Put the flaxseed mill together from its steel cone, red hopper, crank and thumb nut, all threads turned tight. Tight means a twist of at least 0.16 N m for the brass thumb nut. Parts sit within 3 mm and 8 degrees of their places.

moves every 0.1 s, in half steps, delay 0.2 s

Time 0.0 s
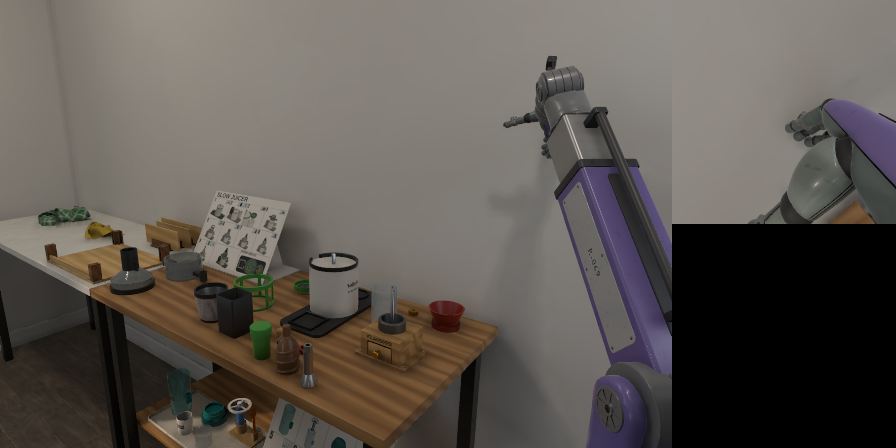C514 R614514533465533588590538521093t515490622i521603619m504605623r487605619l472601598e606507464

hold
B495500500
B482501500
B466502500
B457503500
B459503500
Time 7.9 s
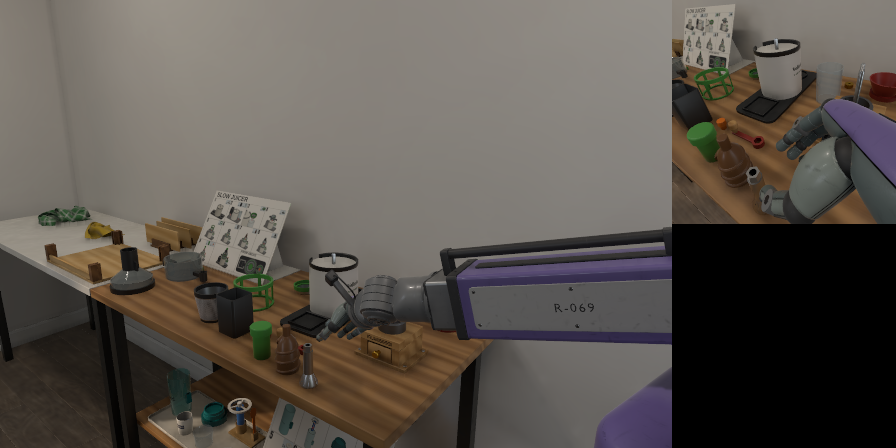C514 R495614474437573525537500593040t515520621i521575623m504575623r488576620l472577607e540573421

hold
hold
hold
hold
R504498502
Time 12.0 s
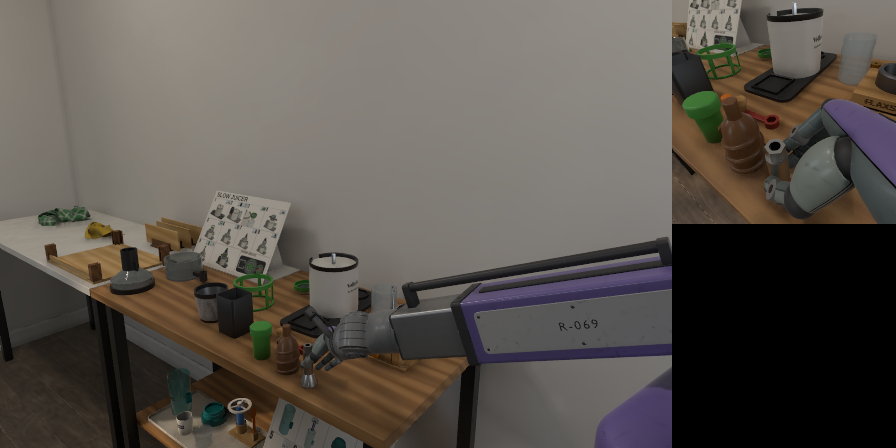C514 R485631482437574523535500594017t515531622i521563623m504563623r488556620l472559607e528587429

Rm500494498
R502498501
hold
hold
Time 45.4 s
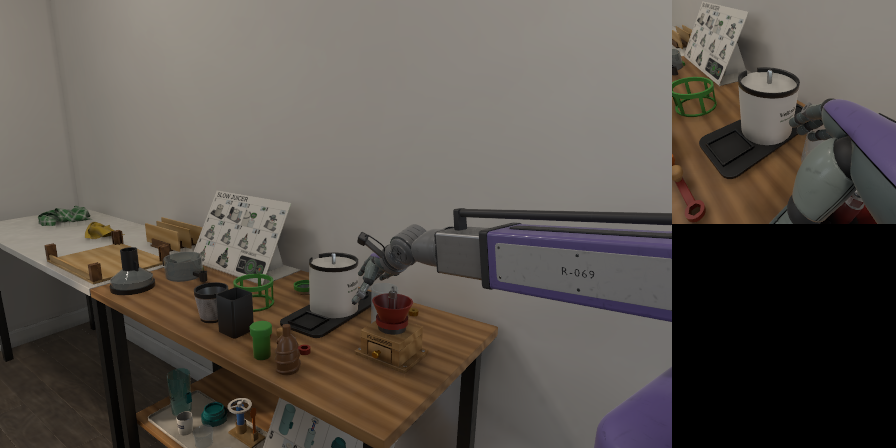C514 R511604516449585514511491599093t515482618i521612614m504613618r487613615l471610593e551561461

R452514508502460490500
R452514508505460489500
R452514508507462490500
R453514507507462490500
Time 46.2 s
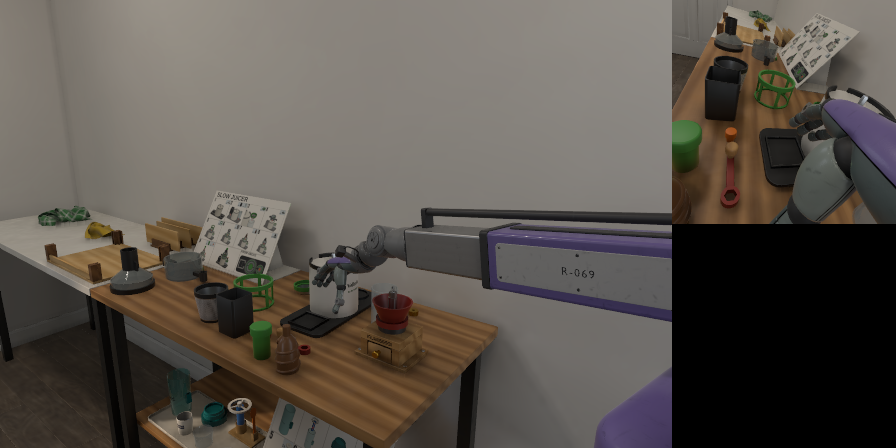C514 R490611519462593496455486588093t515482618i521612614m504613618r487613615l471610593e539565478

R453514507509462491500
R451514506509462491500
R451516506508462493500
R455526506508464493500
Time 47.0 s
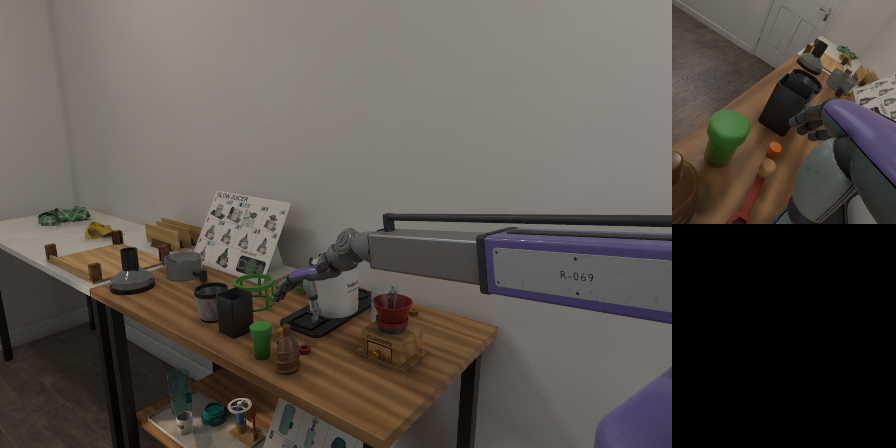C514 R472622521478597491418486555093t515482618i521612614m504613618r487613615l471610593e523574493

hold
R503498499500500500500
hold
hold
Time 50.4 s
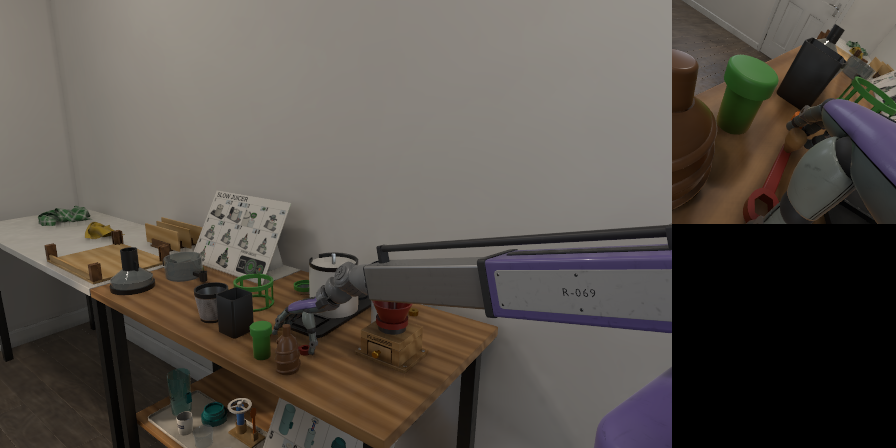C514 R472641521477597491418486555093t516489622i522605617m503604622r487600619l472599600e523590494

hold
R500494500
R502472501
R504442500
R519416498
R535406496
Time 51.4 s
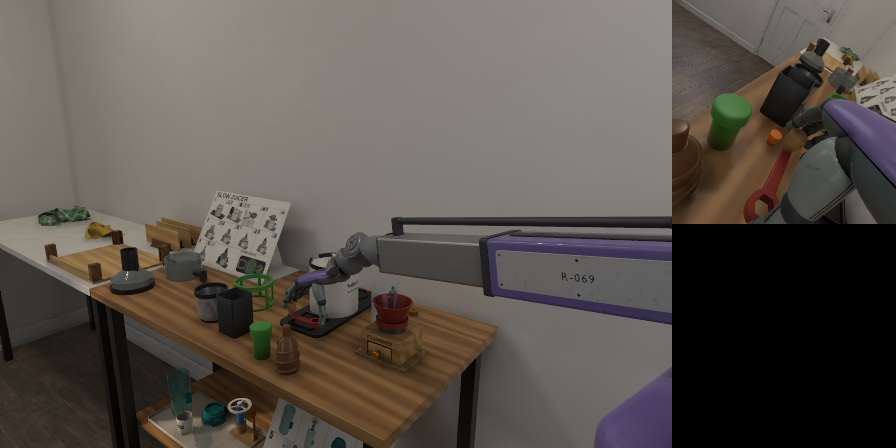C514 R483619521477597492418485556093t515489622i521605617m503604622r487600619l472599600e533571492

R592438497
R591438498500502500500
R591436498500502500500
R592436497
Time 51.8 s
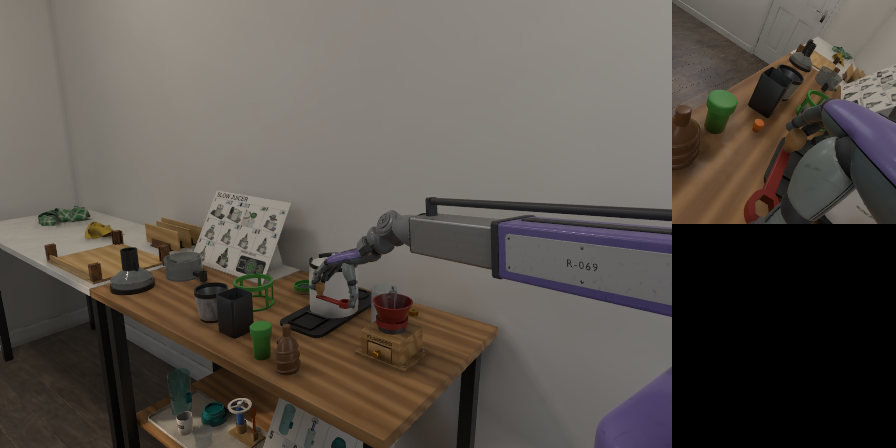C514 R502606520477597492419485557093t514489622i522605617m504605623r487600619l472599600e550559490

R590438496498502499500
R583446497
R567470498
R551496499
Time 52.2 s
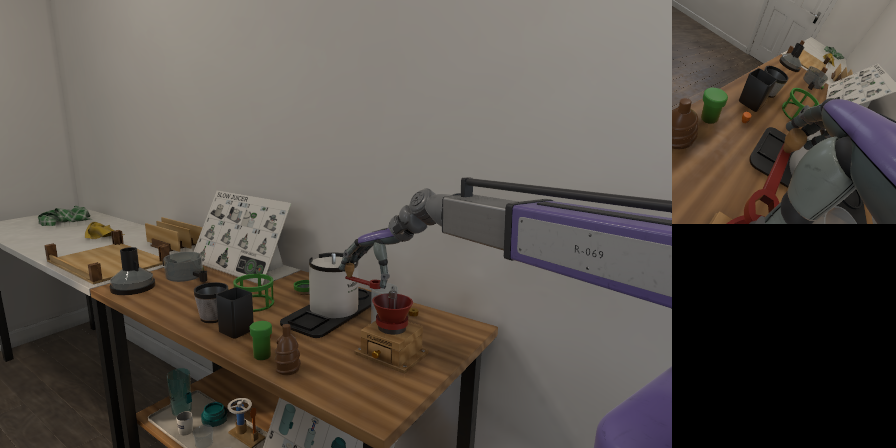C514 R521593519477597492420485558093t514489622i522605617m504605623r487600619l472599600e566549487

R529522500t500512502i498497501m502489501
R509536500
R502526501501502498500
hold
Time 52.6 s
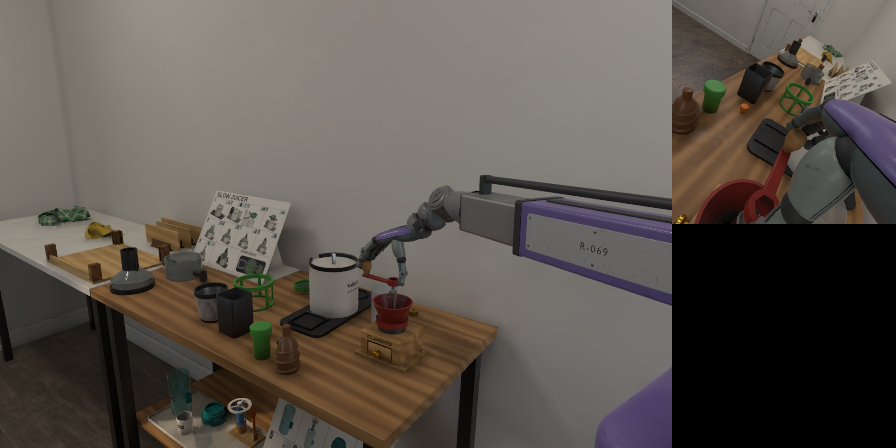C514 R526597519477597492420486558093t515489622i521605617m504604622r487600619l472599600e571552487

hold
R501498498
hold
hold
R501502498
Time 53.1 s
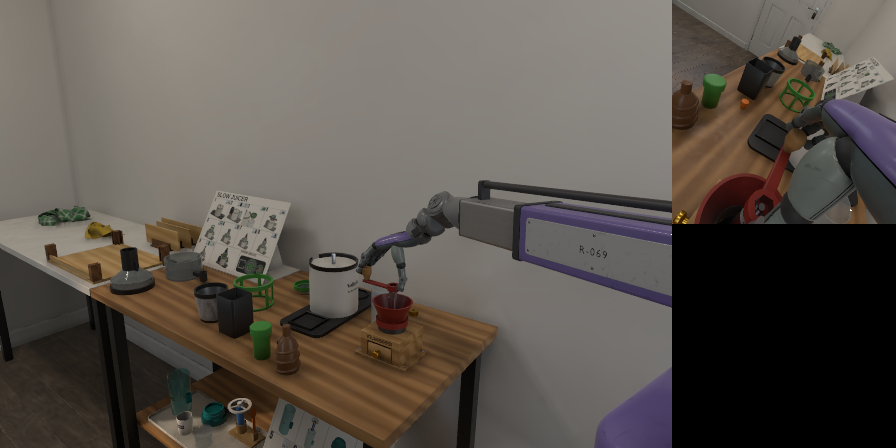C514 R526599519477597492420486559093t515489622i521605617m504604622r487600619l472599600e571553487

R501508498498500499500
R500510500
R500508500
hold
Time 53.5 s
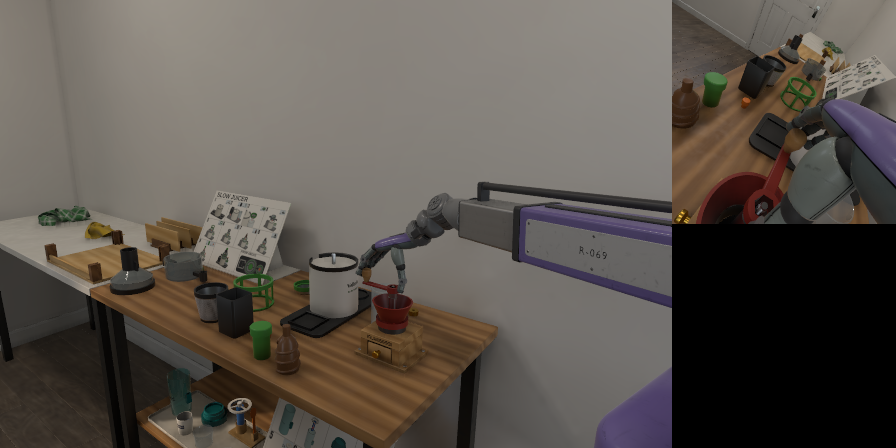C514 R526600519478597491420487559093t515489622i521605617m504604622r487600619l472599600e571554487

R503500499
hold
hold
hold
R501502498
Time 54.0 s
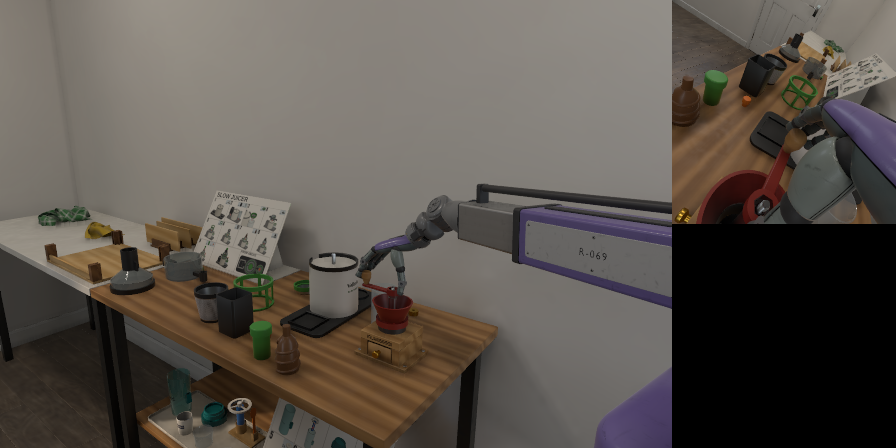C514 R526601519478597491420487559093t515489622i521605617m504604622r487600619l472599600e571554487

R501506498
R501508498
R503508499
R503506499
hold
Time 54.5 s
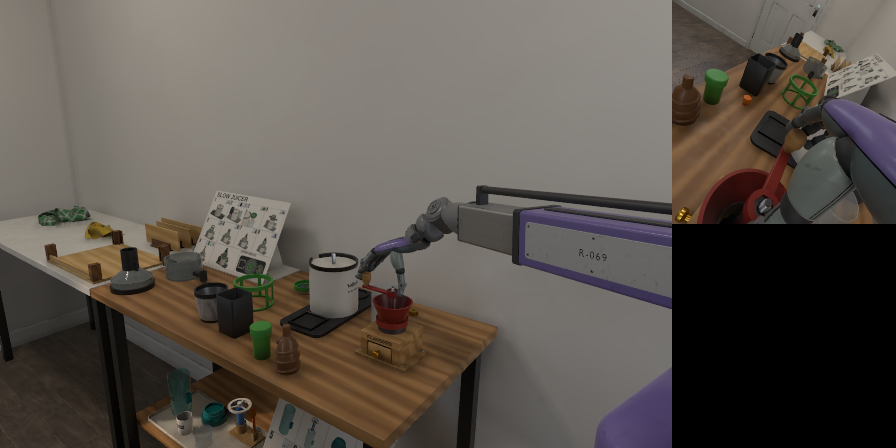C514 R526603519478597491420487559093t515489622i521605617m504604622r487600619l472599600e571556487

hold
Rt499506501i499499500m501495501
Rt500499500i500499500m500499500
Ri500501500m500501500r500501500l500501500
Rt500499499l500501499
Rt500499499i500501499m500501500r500502500l500502499
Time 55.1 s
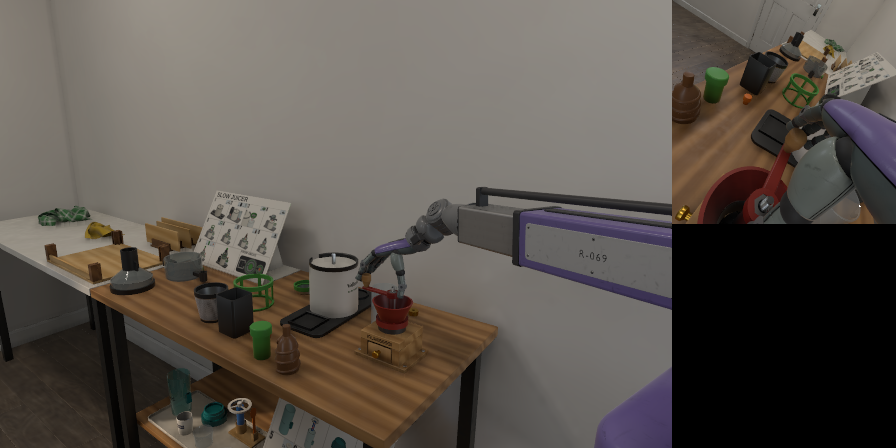C514 R526603519478597491420487559093t516487621i522606617m504606622r487601619l472599600e571556487

Ri500501499r500502500l500502498
Rt499495497i499506496m501505498r500503500l500504498
Ri499508496m501509495r500508497l500506496
Rt498497498m500507496r500510495l500506496
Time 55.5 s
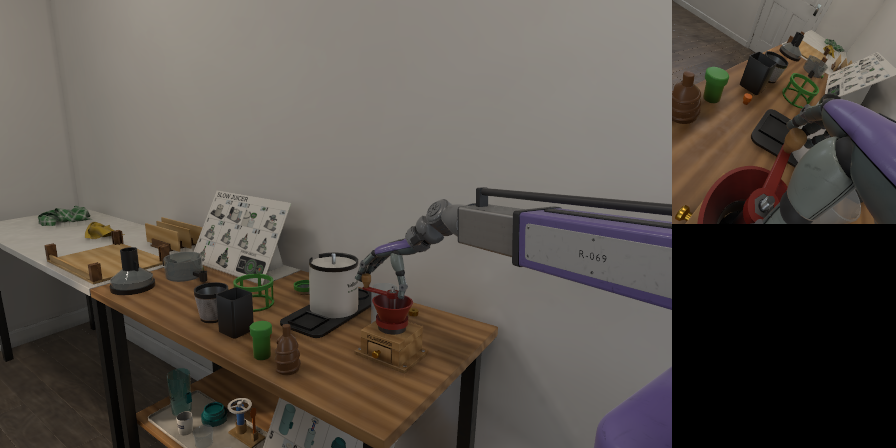C514 R526603519478597491420487559093t516485620i522609615m504608622r487604619l472602598e571556487

Rt500499499i500502499m500502498r500508496l500505497
R501484498i500499500
R501458498i500498501
R501440498
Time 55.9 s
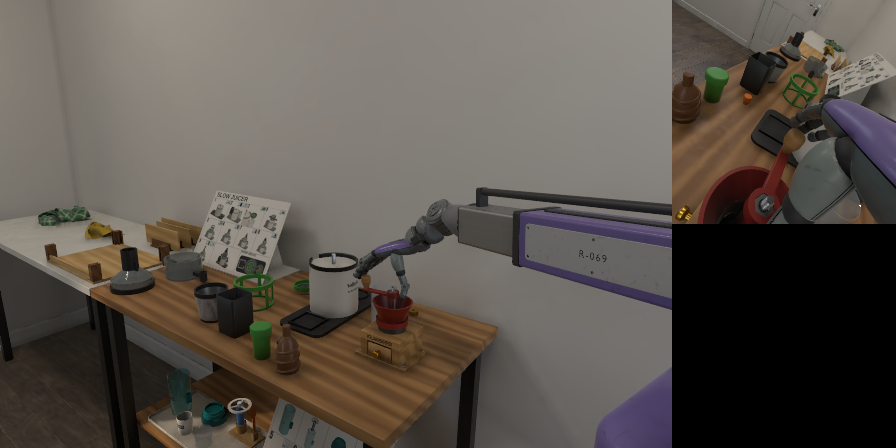C514 R526602519478597491420487559093t515482618i521614613m504613618r487613615l472608594e571556487

R502438501i500498501
R503456499
R503476499
hold
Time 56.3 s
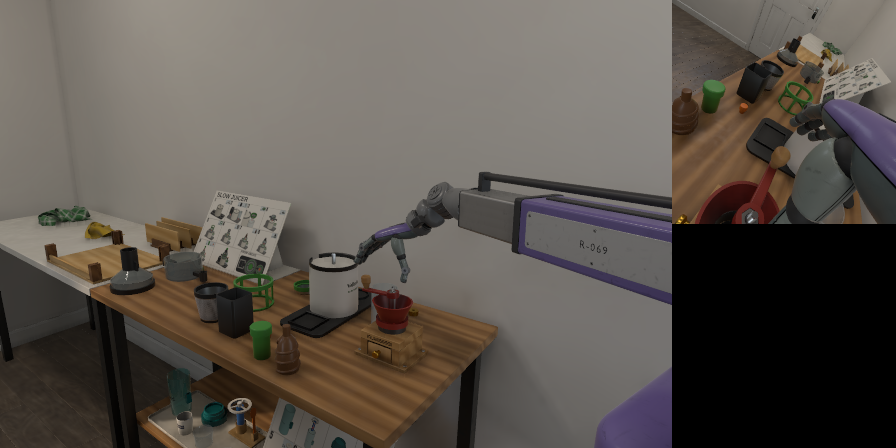C514 R526592519478597491420487559093t516482617i521612614m504613618r487614615l472608594e571546487

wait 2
Ri501500501
Rt499502501i501498502m500499501r500493503l500499500
Rt500504503i502495504m501496503r500470505l500483508
Rt501506504i502493504m502494504r502433488l504452508
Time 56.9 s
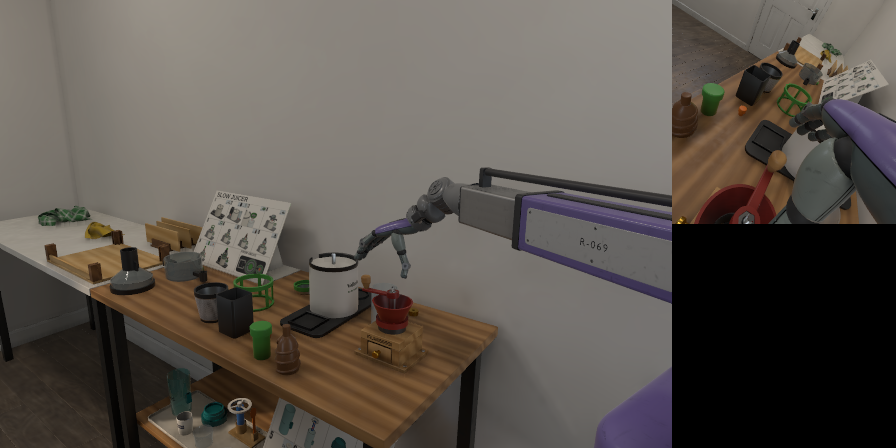C514 R526591519478597491420487559093t515482618i522611615m504613618r487612615l472608594e571546487

Rt502506504m502493504r503430466l508435489
Rt500505502r502454461l509446471
Rl506472471
Rr501496489
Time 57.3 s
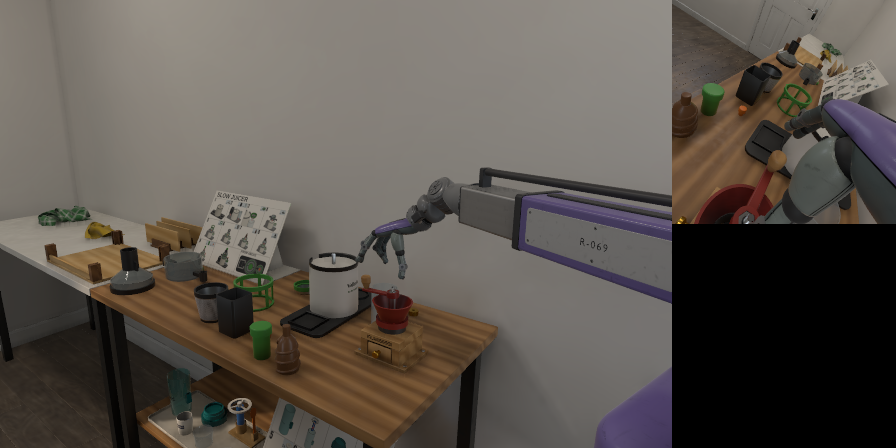C514 R526591519478597491420487559093t516489622i523604619m506606623r490535590l478542589e571546487

Rr501499497l502498494
R507500512501500498500t500503500i500496502m500497500r501499498l502499497
R522504534502502496500t500507500i500493502m500493500
R536508556505502494500t500510500i500491503m500490500r500500499
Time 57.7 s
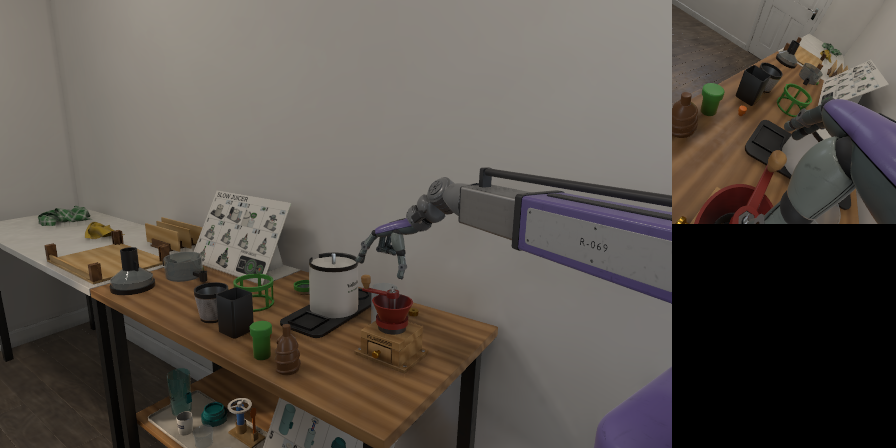C514 R527591520478597492420487559093t515491622i523603619m506604623r491532579l481533572e571546488

R546512572507504490500t500510500i500492502m500489500
R551514581506504487500t500510500i500493502m500489500
R552514586506504487500t500511500i500492502m500489500
R554514587508504488500t499510500i500491501m500489500
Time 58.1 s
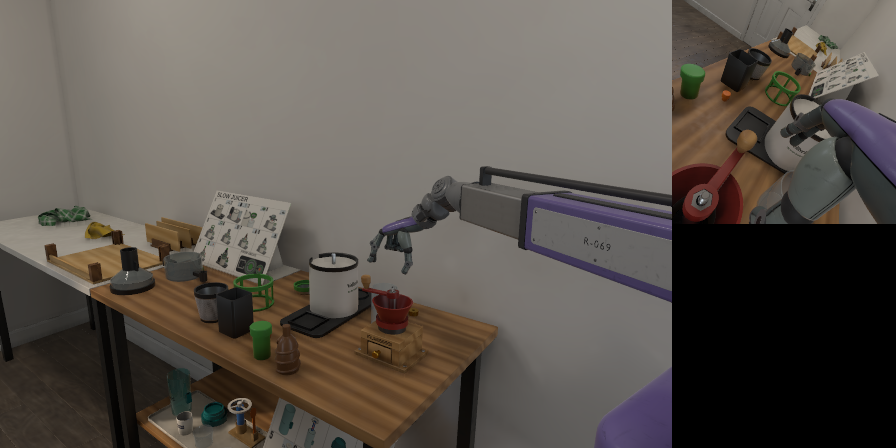C514 R535594534484599495421491560074t516503622i523593622m506591623r492532578l482532571e575547499

R554512587508504488500t499507500i500490501m500490500
R554514587508504488500t500506500i500490500m500495500
R554516587508506488500t500505500i500491500m500494500
R550530578506506487500t500506500
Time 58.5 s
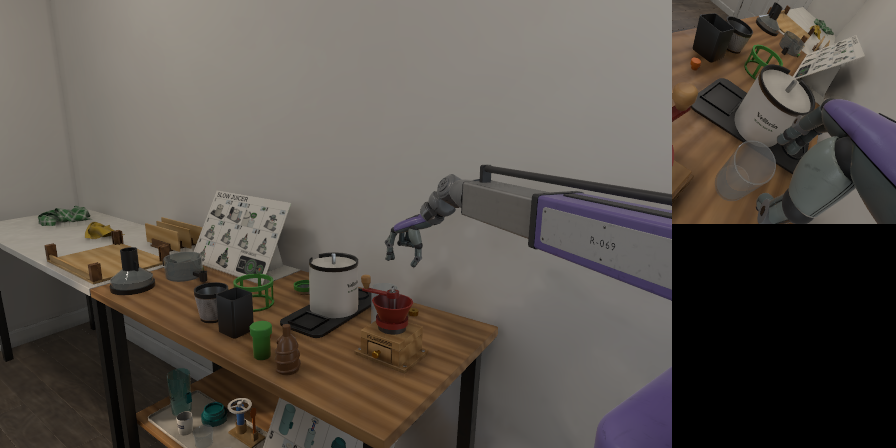C514 R546597553493600500422495562051t515514622i523581623m506579623r492532578l482532571e581548515

R545550569505504489500t500500499i500502499m500495499r500500499
R533572553505502489500t501505499i500499500m500495499r500499497l501500498
R519586531506502492500t500498500m500501500r500500499l501500500
R508596511t500501500m500502500
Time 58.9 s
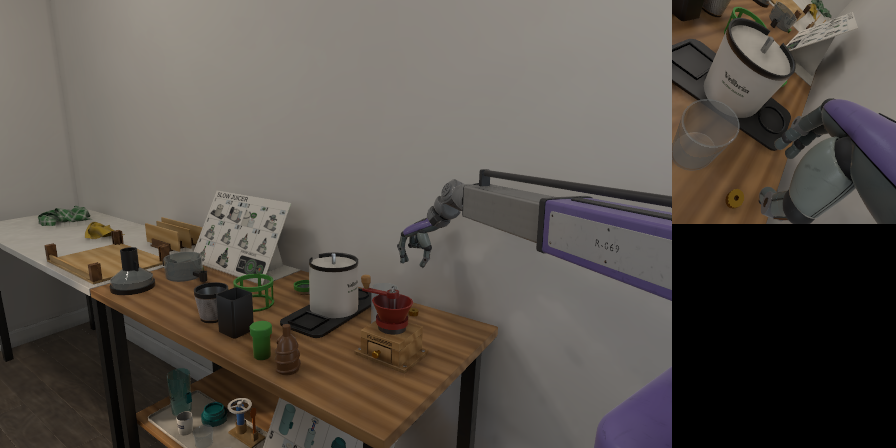C514 R556607568500600503423499564042t515518622i523577623m506573623r492531578l482532570e584555527

R504596502504502497500t500501500r500500501
R501582498502502496500
R501564498
R501542498503500499500
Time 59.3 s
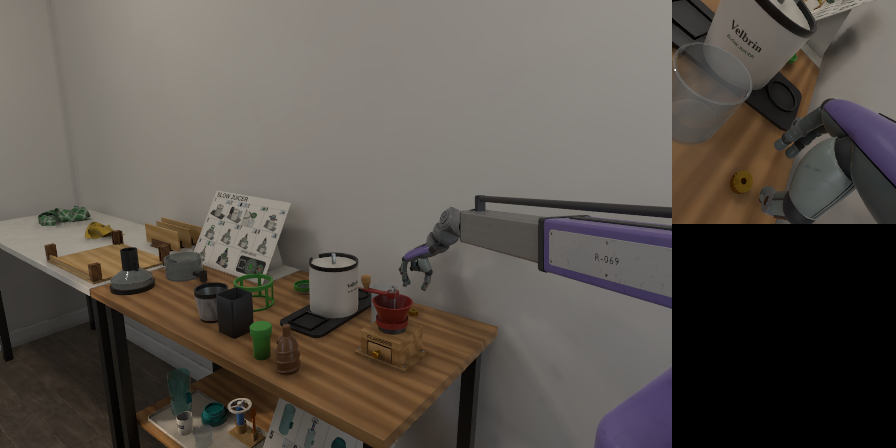C514 R557627570504600504424500565040t515520622i523575623m506575623r492531578l482532571e584572528

R501518498
hold
hold
hold
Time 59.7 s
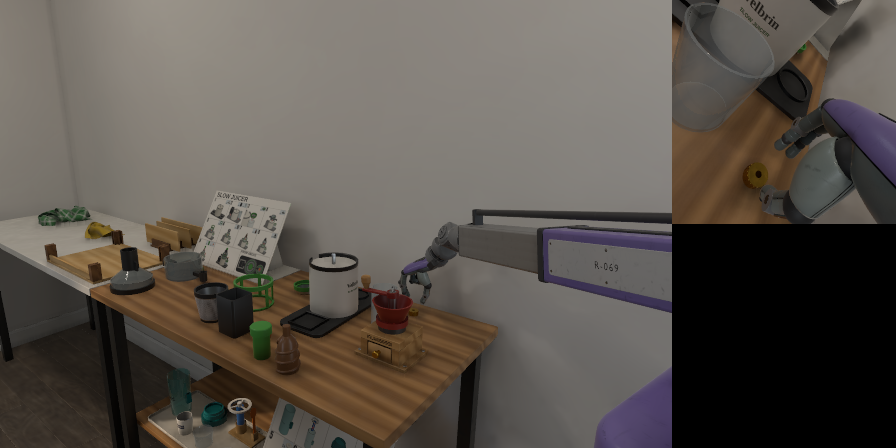C514 R557632570504600505424500565040t515520622i523575623m506575623r492531578l482532571e584577528

R501514498
R499532497
R499538497
R501532498
R501526498
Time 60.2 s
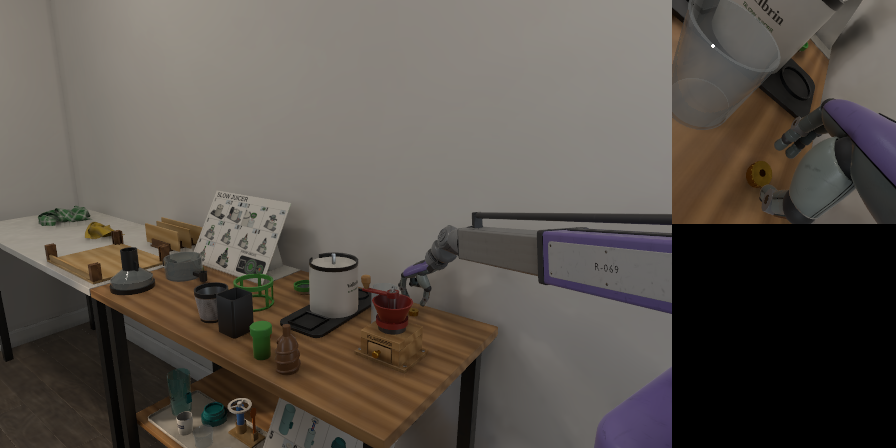C514 R556637570504600505424500565040t515520622i523575623m506575623r492531578l482532571e583582528

R501522498
R501512498
hold
hold
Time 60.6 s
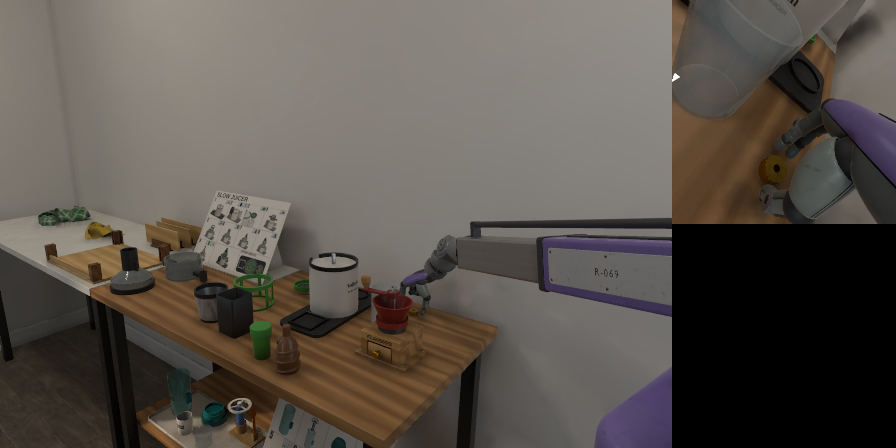C514 R556643570504600506424500565040t515520622i523575623m506575623r492531578l482532571e583586528

Rt499501500i500495499m500499500
Rt500504500i500492499m500496500
Ri500493500
R501498498t500504500i500497500m500496500
Rt500504500i500497500m500496500
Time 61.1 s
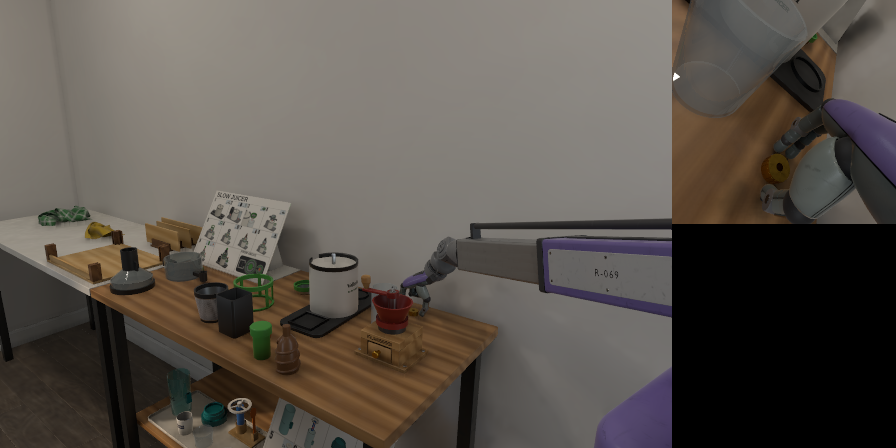C514 R556643570504600506424500565034t515522622i523569623m506573623r492531578l482532571e583586528

Rt500504500i500495500m500496500
Rt500504500i500496500m500496500
Rt500504500i501500500m500496500
Rt500499500i500501500m500496500
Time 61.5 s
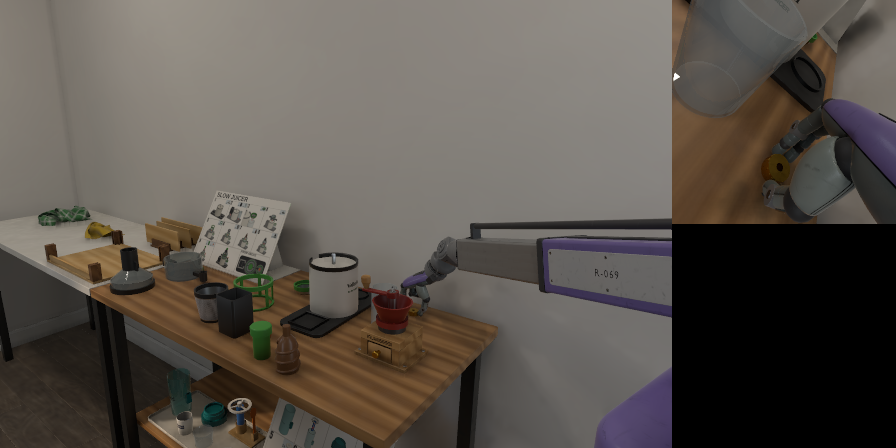C514 R556643570504600505424500565025t515526622i524565623m506567623r492531578l482532571e583586528

Rt500499500m500496500
Rm500498500
Rt500508498i499494499m500499499r500500499l500500499
Rt501514496i499491498m500496498r500499496l501499497
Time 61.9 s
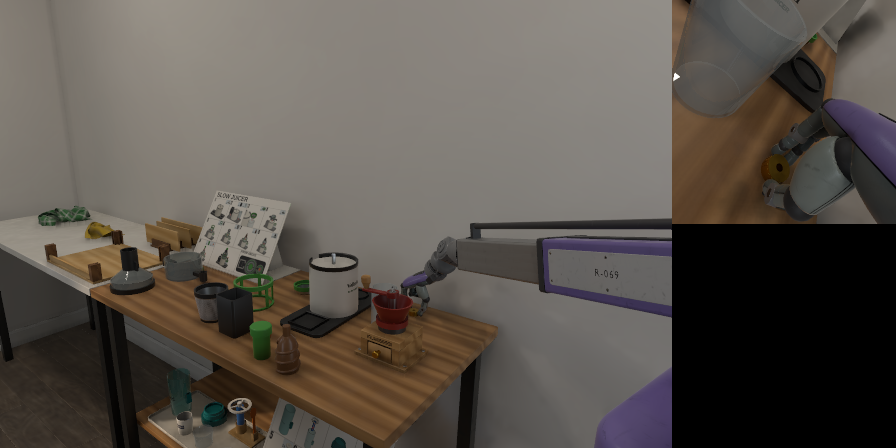C514 R556643570504600505424500565024t515526622i524566623m506564623r492531578l482532571e583586528

Rt502517495i499490498m500494497l502499496
Rr500499496l502499496
R501498498r500499496l502500496
Rr500499496l501499496
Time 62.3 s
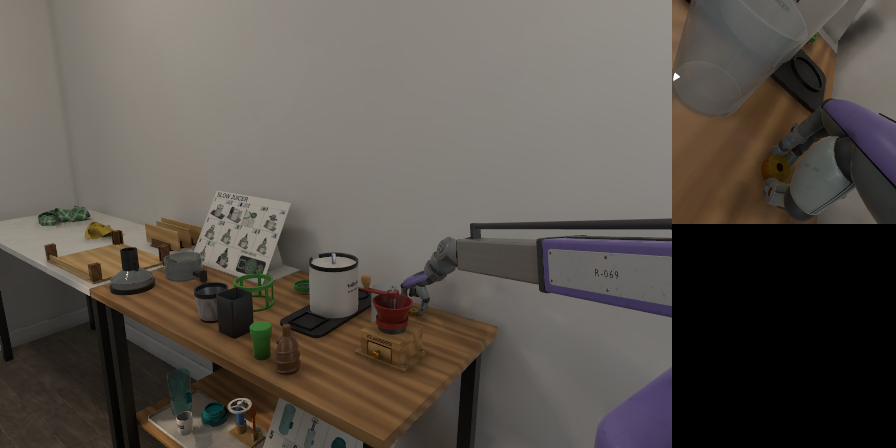C514 R556643570504600505424500565021t515528622i524564623m507563622r492530575l483531567e583586528

Rr500499496l501499496
Rr500499496l501499496
Rr500499496
R501482498500498500500r500499496l501500498
R501454498500492500500r500499496
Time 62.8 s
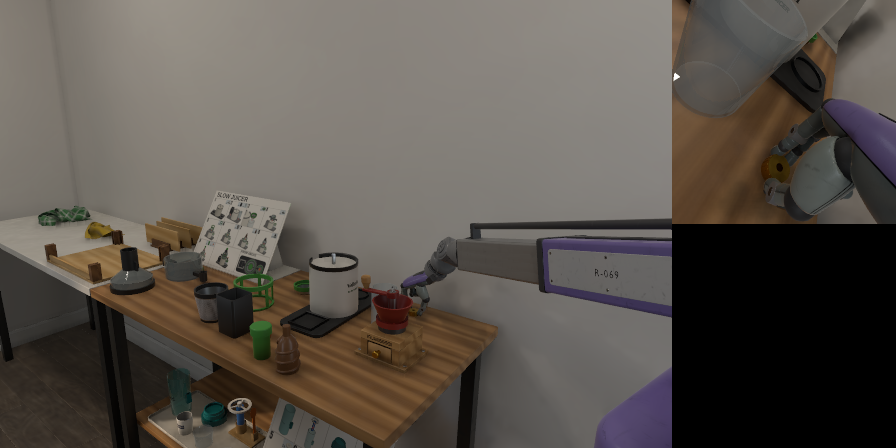C514 R556643570504600505424500565021t515528622i524564623m507563622r492529570l484530561e583586528

R501424498500486500500
R501400498500480500500r500500497l500501499
R500396491500474500500
R495400482502468501500
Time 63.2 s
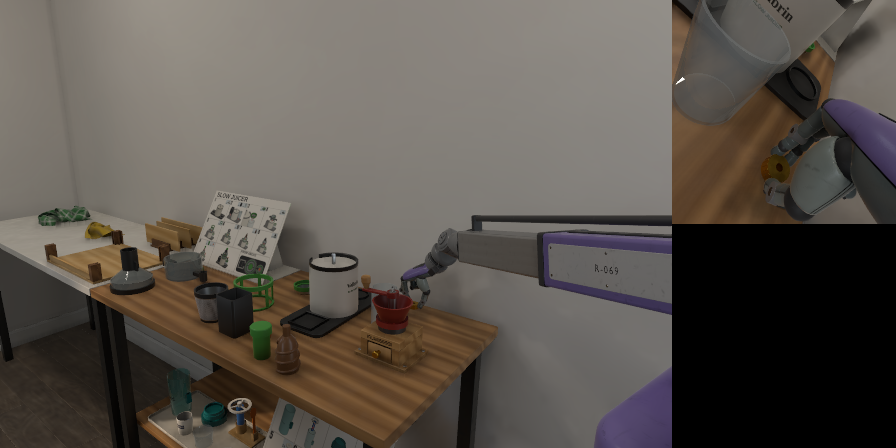C514 R556632569504600506420500559021t515528622i524563623m507563622r492528567l484530558e584575529

R491422472503464499500t503516495r499500497l500501499
R486446463503462499500
R485466457504462500500
R484474455504462500500
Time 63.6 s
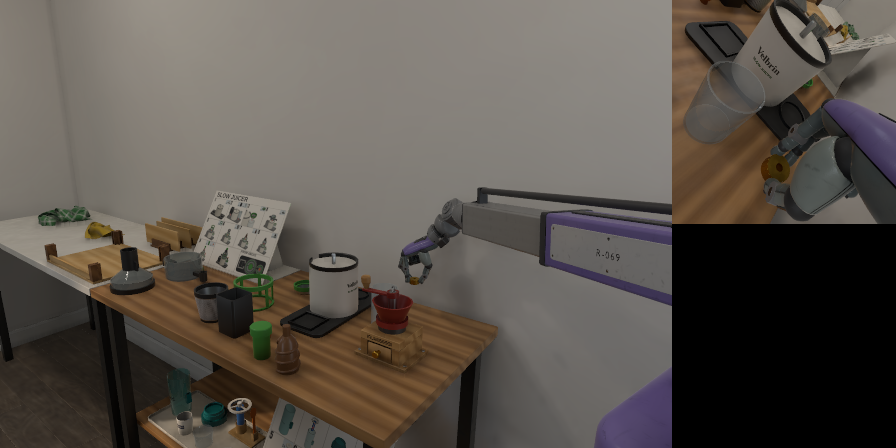C514 R555614565503600508408500539021t515528622i524563623m507563622r492528565l483531557e585561529

R484476453504460500500
R484478455502462501500
R484478455502462501500
R482478454504462500500
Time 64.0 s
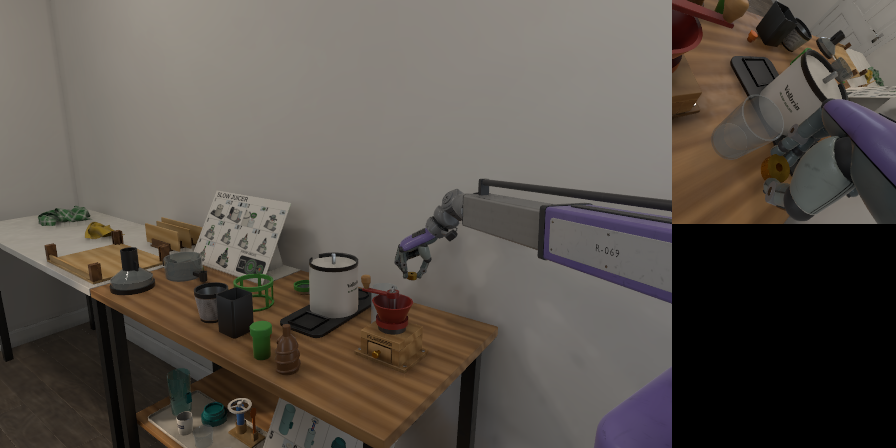C514 R551609556501599512401499512021t515528622i524563623m507563622r492528564l483531556e584557526

R483478452504460500500
R484478453503462499500
R484478455503462499500
R484478455502462501500
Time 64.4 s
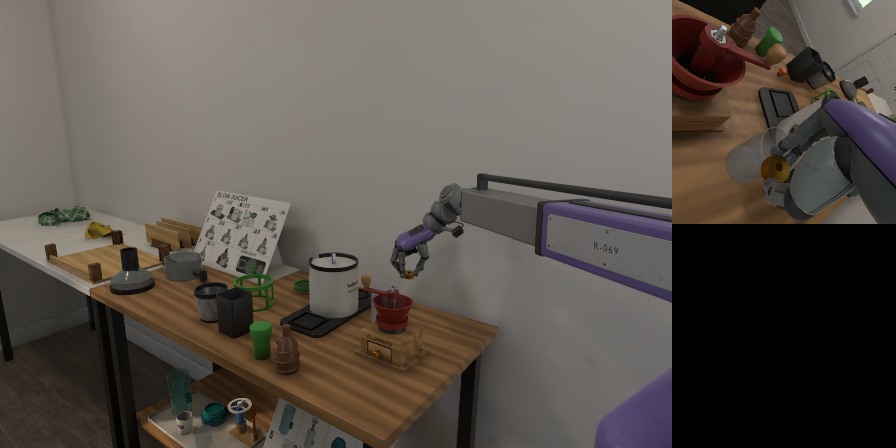C514 R547605547497599515401499485021t515528622i524563623m507563622r492528564l483531556e581553523

R484478455500462500500
R484478455500460500500
R483478457500460500500
R484478455500462500500
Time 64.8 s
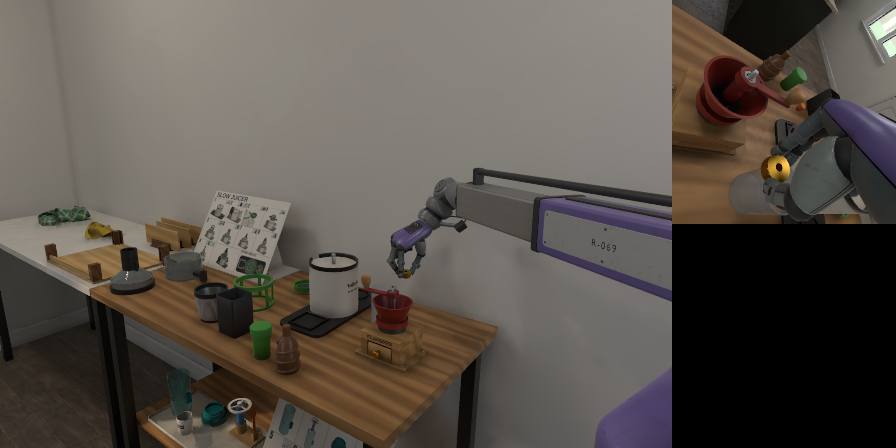C514 R544601538493599516409500459021t515528622i524563623m507563622r492528564l483531556e577549521

R484478455498462499500
R484478455498462499500
R483478457498462499500
R485478457498462499500
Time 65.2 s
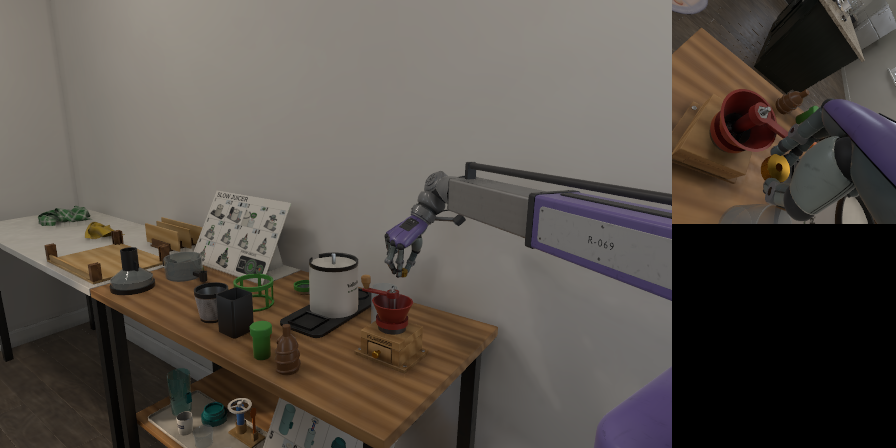C514 R540597529489599513424500435021t515528622i524563623m507563622r492528564l483531556e571545519

R483478457498462499500
R484478455498462499500
R485484457498464499500
R486496465495468496500
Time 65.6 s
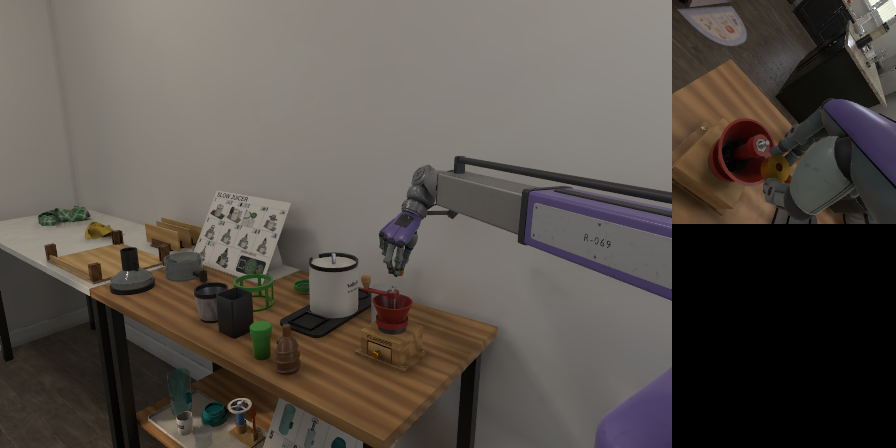C514 R536592520486599509444500417021t515528622i524563623m507563622r492528564l483531556e563542516

R489514475493478490500
R494530489493490486500
R499530497495496487500
R502516501497500492500
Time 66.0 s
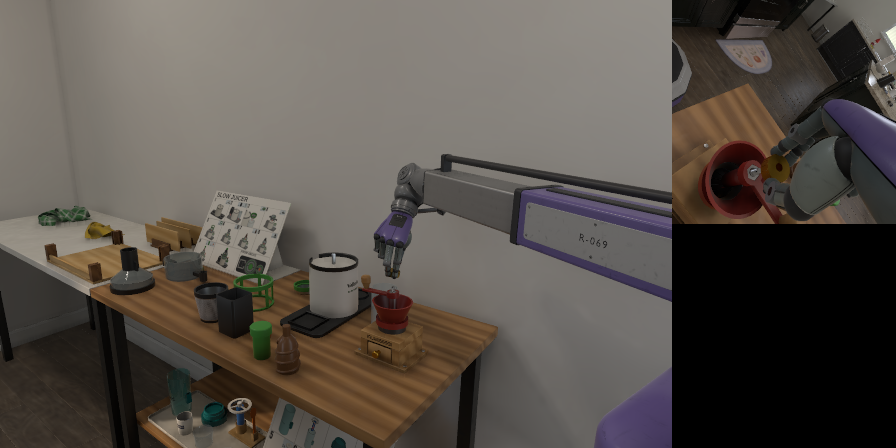C514 R533593513489599504462500408021t515528622i524563623m507563622r492528564l483531556e555544516

R501502498
hold
hold
R500502500499500497500
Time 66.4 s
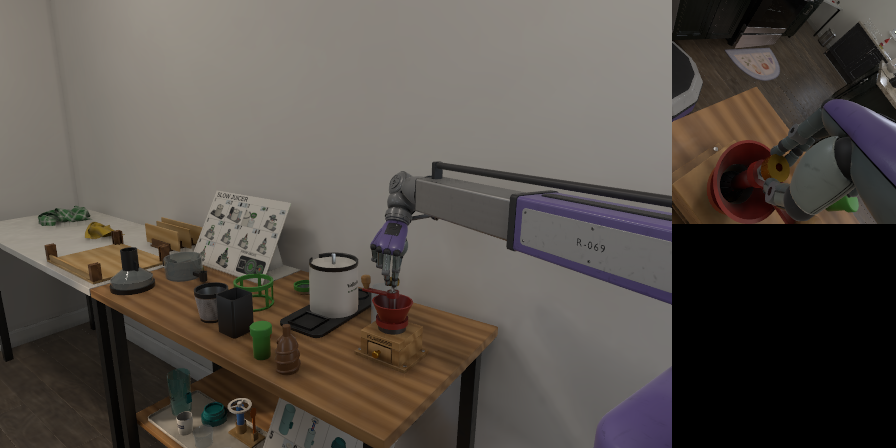C514 R533597513494600502462500407021t515528622i524563623m507563622r492528564l483531556e553546516

R500506500500500496500
R501508498500500496500
R501508498t504516495m499496499r500501499
R501506498
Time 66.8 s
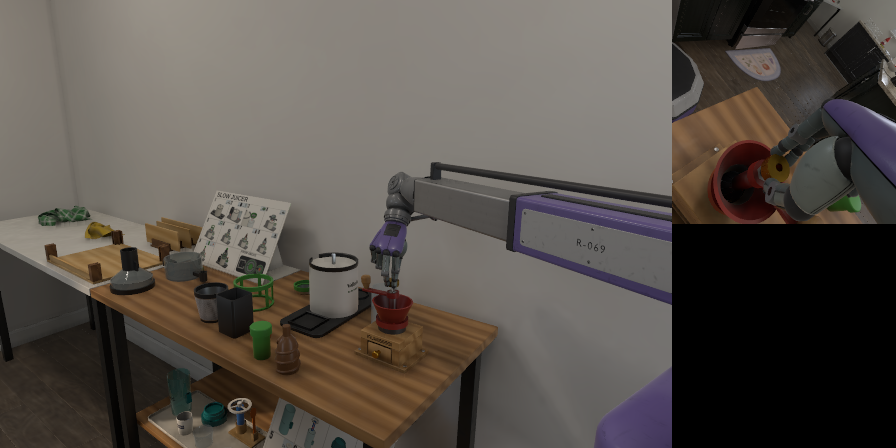C514 R533598514497600502462500407021t515528622i524563623m507563622r492528564l483531556e552547517

hold
hold
hold
R503500499
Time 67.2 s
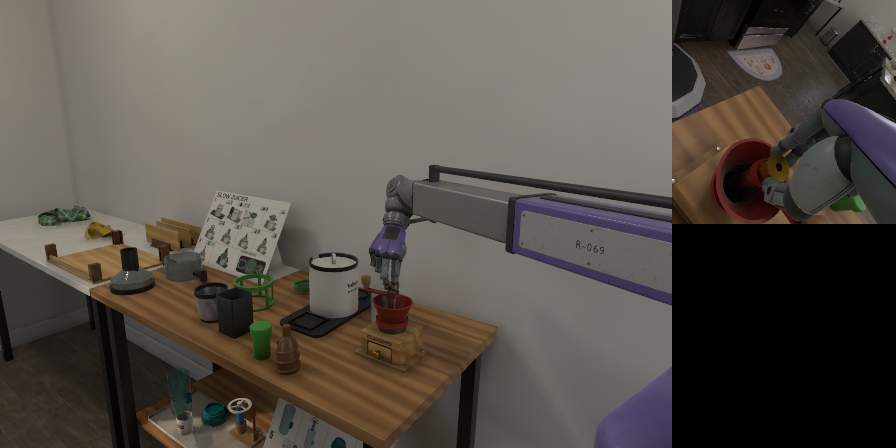C514 R533599513497600502462500407021t516528622i524564623m506562622r492529564l483531556e552548517

R503502499
R503502499
R501500498500504500500t501516495i498490498
R503500499500524500500
R503500499500550500500
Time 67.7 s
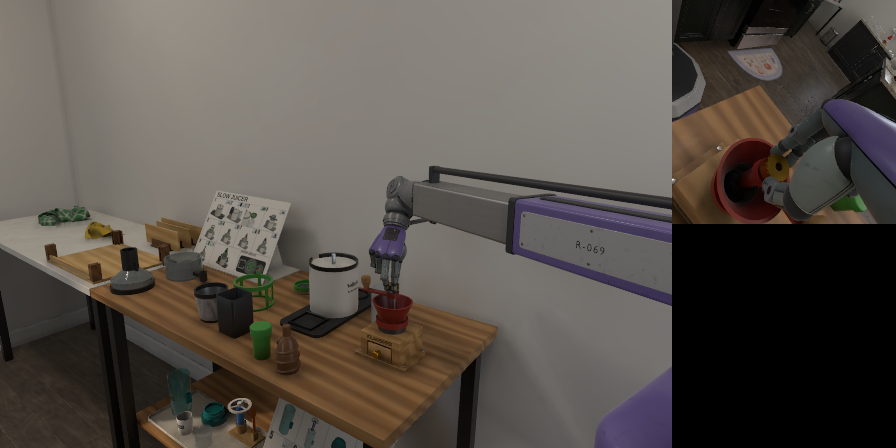C514 R533600513497600502461500408020t516528622i524564623m506562622r492529564l483531556e552549517

R501500498500576500500
R500500500502596501500
R502500501502606501500
R503500499502608501500
